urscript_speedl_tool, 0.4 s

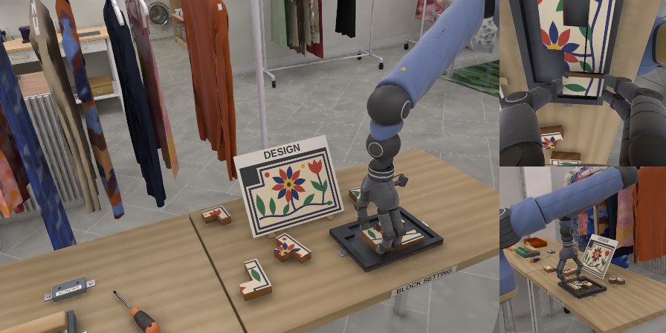R 274 705 876, 0 100 0, 38 0 -93, 66, tips 0 -45 176, 15 44 178, -15 43 178. Base. Camera 764, -4 48 88, 100 8 0

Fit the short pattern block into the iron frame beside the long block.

speedl(in_tool([0.002, 0.002, 0.029, 0.00, 0.00, 0.00]), a=5)
rq_move(170)
set_thumb([0.000, 0.000, 0.000])
set_index([0.000, 0.000, 0.000])
set_middle([0.000, 0.000, 0.000])
set_base([0.000, 0.000, 0.000])
